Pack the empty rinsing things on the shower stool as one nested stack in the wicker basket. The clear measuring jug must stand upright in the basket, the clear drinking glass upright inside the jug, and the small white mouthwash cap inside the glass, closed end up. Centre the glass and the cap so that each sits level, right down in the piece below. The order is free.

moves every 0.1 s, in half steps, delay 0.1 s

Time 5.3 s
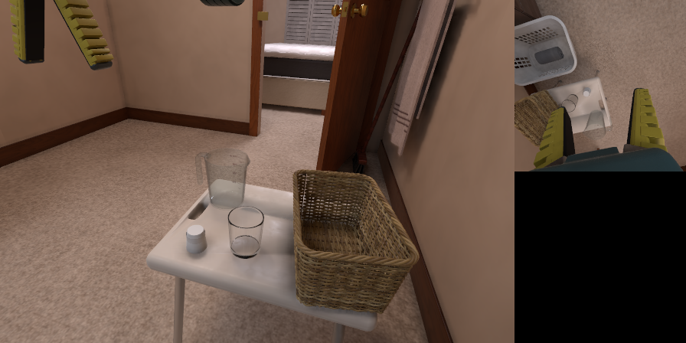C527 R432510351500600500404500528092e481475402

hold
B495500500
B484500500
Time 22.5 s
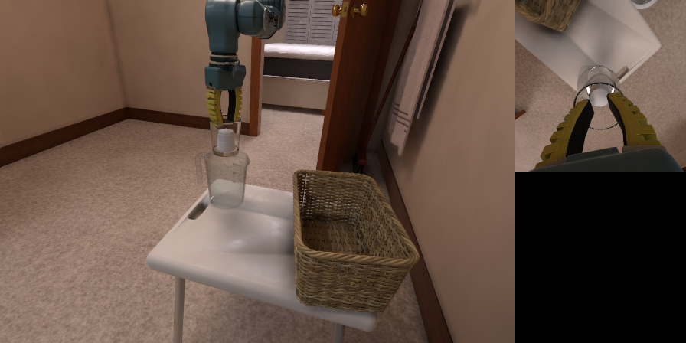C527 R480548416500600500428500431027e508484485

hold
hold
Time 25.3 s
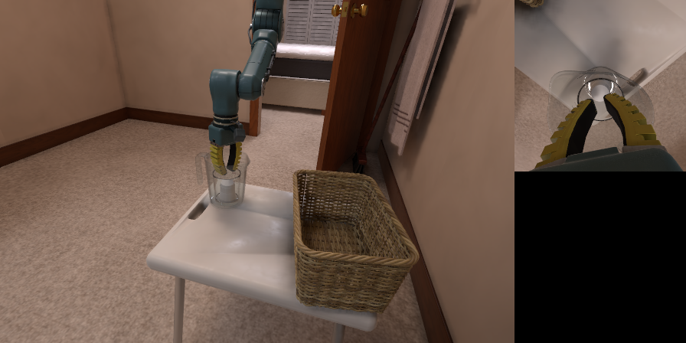C527 R480583418500600500428500431017e507493480

R500496500500500500540
R501500498500500500540
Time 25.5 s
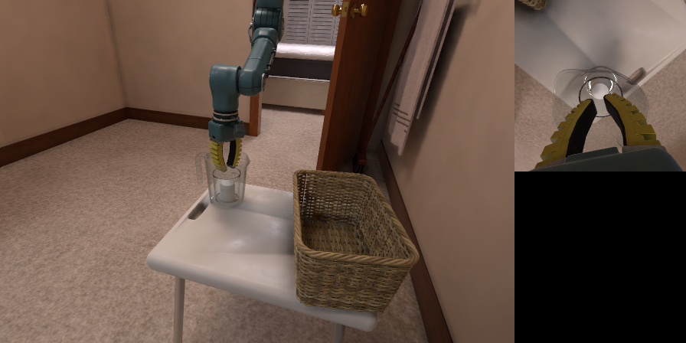C527 R481581418500600500428500431017e507492481

R501502498500500500540
R500500500500500500540
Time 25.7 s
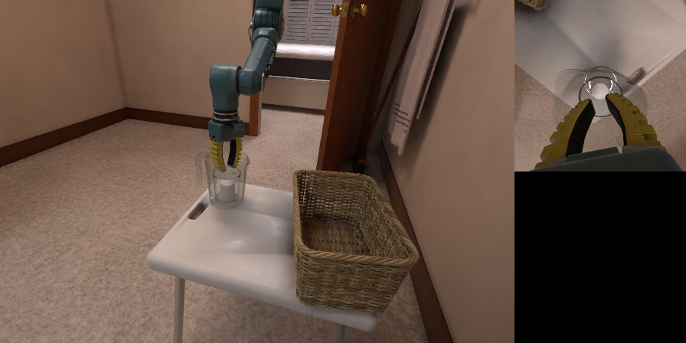C527 R481581418500600500428500431029e507492481

R500500500500500500530
hold
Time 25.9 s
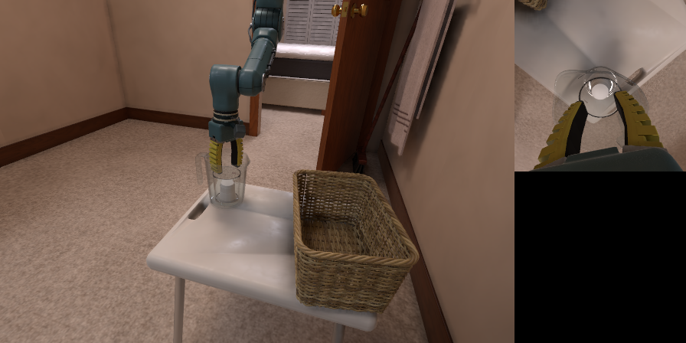C527 R481581417500600500428500431062e507492481

hold
hold
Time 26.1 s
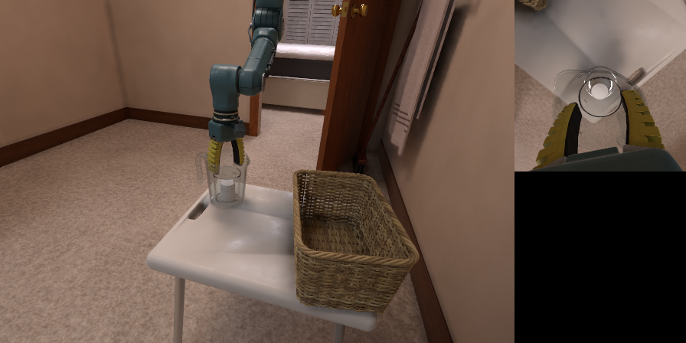C527 R481581417500600500428500431067e507492481

hold
hold
R500488500
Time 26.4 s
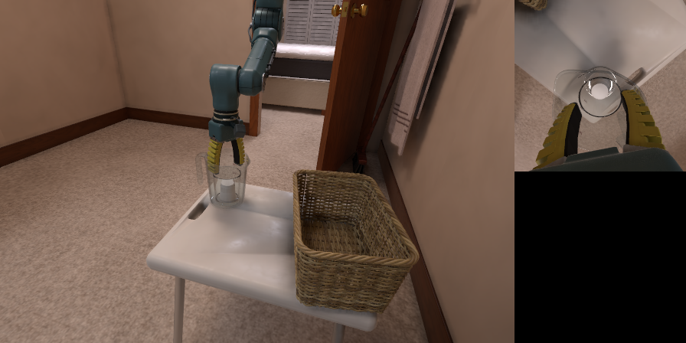C527 R481581418500600500428500431067e507492481

R500472500
R500444496e503490515
